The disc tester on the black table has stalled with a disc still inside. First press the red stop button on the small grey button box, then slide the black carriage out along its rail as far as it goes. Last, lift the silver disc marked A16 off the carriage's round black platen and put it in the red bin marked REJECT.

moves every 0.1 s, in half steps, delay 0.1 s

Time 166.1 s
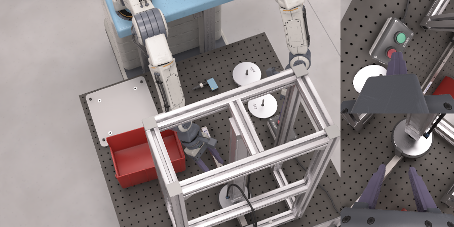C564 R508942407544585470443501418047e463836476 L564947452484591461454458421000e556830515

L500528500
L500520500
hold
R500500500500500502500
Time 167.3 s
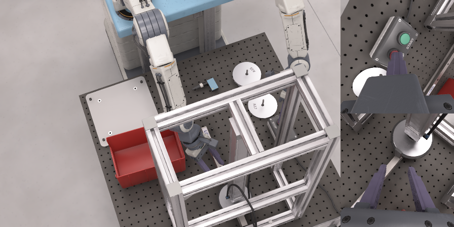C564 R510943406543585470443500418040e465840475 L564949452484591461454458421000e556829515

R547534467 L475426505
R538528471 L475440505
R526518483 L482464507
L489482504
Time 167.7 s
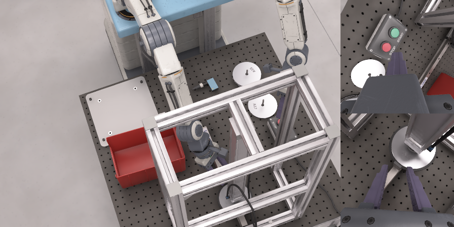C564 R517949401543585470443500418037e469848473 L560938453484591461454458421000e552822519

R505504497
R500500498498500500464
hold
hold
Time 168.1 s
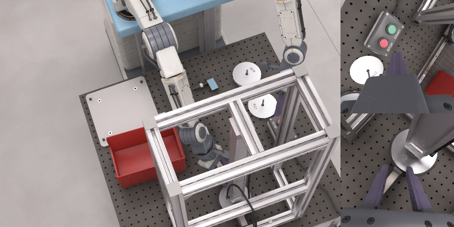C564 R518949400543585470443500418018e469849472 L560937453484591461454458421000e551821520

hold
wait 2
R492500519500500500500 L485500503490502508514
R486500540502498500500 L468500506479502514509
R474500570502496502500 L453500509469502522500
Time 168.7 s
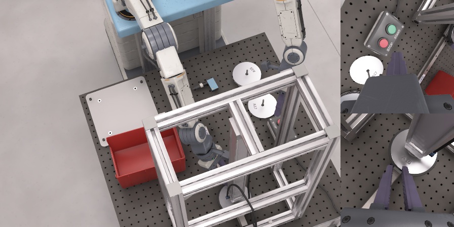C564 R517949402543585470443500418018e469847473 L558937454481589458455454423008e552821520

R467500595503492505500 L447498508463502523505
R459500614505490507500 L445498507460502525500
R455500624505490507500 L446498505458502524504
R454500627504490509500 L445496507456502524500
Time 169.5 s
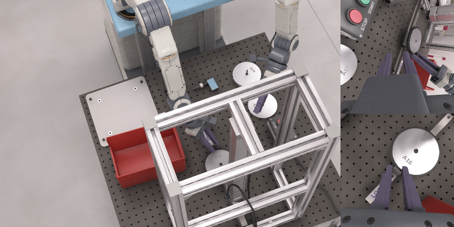C564 R506949434542588476450500413018e465828483 L541936456460557428471418451026e559830516

R459500614503496505500 L445494511458502526504
R465500591 L448494514460502525500
R475500566 L453494513465502522500
R484500540 L467496510475502515500
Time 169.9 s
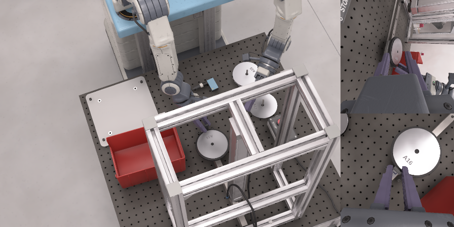C564 R500949451541588478452500412017e464823487 L532935458453534418483406471030e562842510

R492500521
R496500509502500502500
R496500507 L498498502
hold
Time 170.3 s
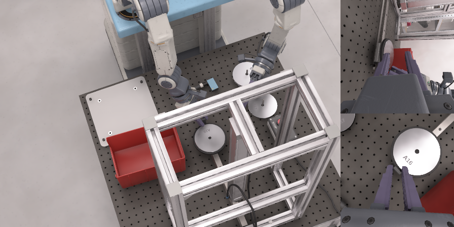C564 R499949454541589478452500412017e464822487 L529935459451524416488403479030e562846508

hold
hold
hold
L500498502
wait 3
R496500507502500502517
hold
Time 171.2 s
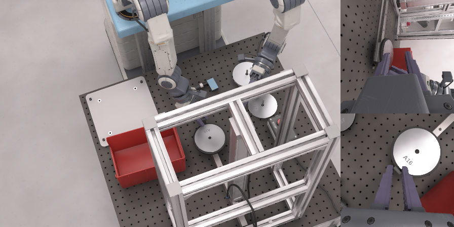C564 R498950454540589478453500412029e464822487 L529935459451524416488403479030e562846508

hold
hold
R502498498 L498502500
R509486496 L492516500
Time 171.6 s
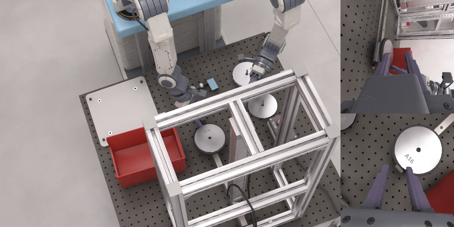C564 R498949455540589478452500412034e464822488 L529935459451524416488403479030e562846508

R519474487 L485532503
R527470475 L479548504
R530476461 L475558503
R517494444 L473562501
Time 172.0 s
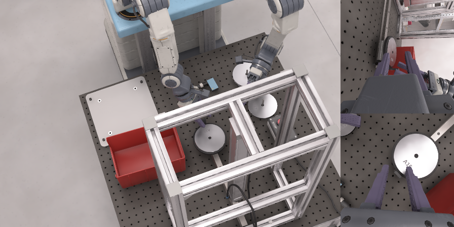C564 R502945452540589478452500412034e465820490 L526941459451524416488403479030e561853505

R501510435 L474562499
R486524436 L477556491
R484530448 L480546486
R490528467 L487530485
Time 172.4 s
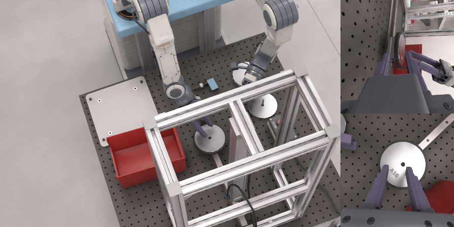C564 R501948442540589479452500412034e464825485 L522951458451524416488403479030e558863501

R497524485
R510516500
R523508509
R533504517
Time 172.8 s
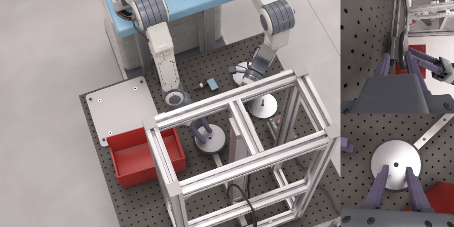C564 R502951440540589478452500412034e465827483 L521952457451524416488403479030e557864500

R541504520
R542504523
R540504522
R529504516
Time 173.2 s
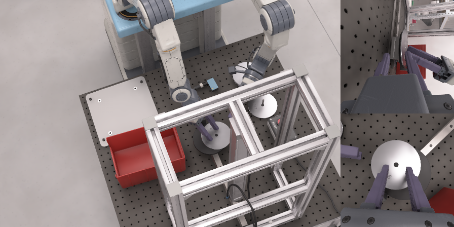C564 R508951443540589478452500412034e469827485 L521952457451524416488403479030e557864500

hold
hold
hold
hold
hold
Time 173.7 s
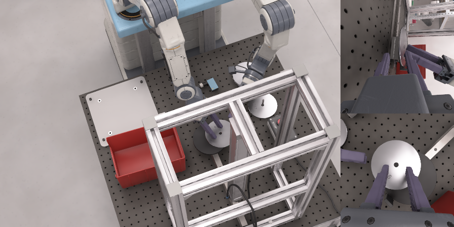C564 R510951444540589478452500412034e470827486 L521952457451524416488403479030e557864500

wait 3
L502502498
hold
hold
L500500500
hold
R502502502 L498500500
R502486502 L494500491
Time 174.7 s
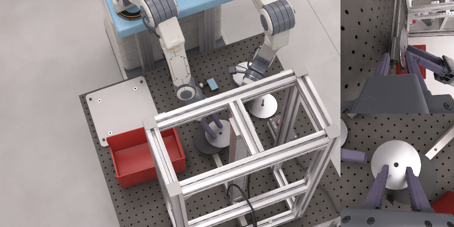C564 R510951444540589478452500412034e470827486 L522953457451524416488403479030e557865500

R497466504500500500503 L487500481500500500497
R485436505 L482498470
R463414511500500500506 L478498465
R435408520 L479498463
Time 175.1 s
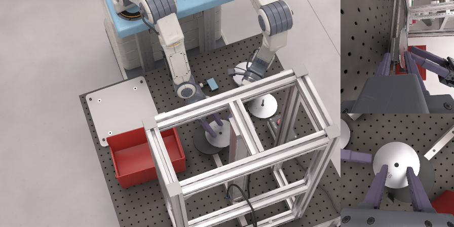C564 R509945445540589478452500412043e467821490 L520953454451524416488403479027e553864499

R411410527500500500506 L482500468500498500491
R394420532 L486500479
R385430536502500500507 L492500488500500500482
R378446537502498502500 L496498497
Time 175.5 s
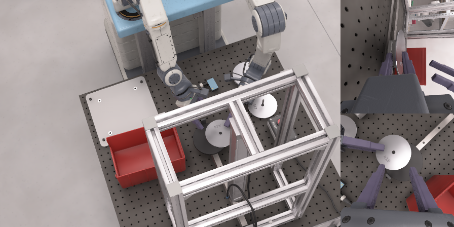C564 R495931449540589478452500412056e455809499 L517952449452524416488403479008e549864498

R374460540503496505507 L500502500
R369476541503494505500 L500498502
R365486542503492505507 L500490502
R363496542503492505500 L502478502
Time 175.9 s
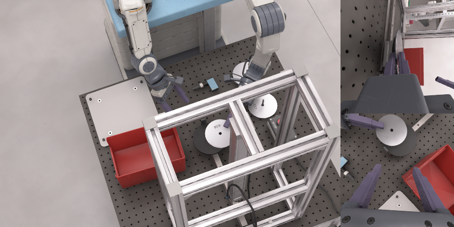C564 R475924455539590479454500411070e444803506 L517950448451521416489402482005e549863498

R363500542503492507507 L501468504
R365502542503492507500 L501460504
R372502540503492507503 L500452502
R393502534503494505500 L500462500
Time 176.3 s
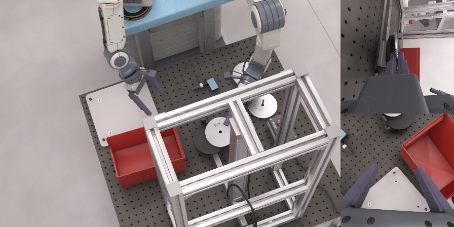C564 R453923461538591482458500409080e433802510 L517945449451523416488403480002e549856499

R419502527503496505500 L500478500
R450502516
R476500507502498502500
R491500502
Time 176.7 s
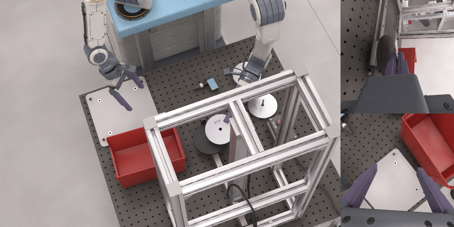C564 R441924465536592484460500408080e429802511 L517941449451525416488403479002e548852500

hold
hold
L493486496502502498500
L483470495505508495500
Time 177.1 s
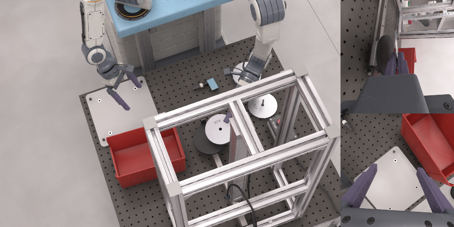C564 R440923465536592484460500408080e429802511 L517941449451524416488403479002e548852500

L467444489510514490500
L454426485513522484500
L441412480516526481500
L431408476518528479500
